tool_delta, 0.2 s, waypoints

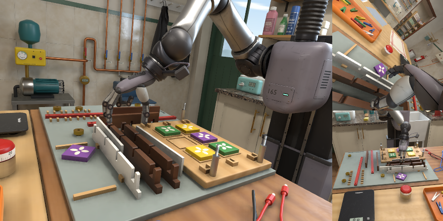R -71 158 491, 0 100 1, -98 0 -21, 67, tips 13 0 104, 20 79 105, 5 80 106, -9 34 55. Base. Camera 261, 3 25 97, 99 -12 0

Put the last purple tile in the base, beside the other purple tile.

R502560511499500516500t500500500i500500500m500500500r500500500 B500500500
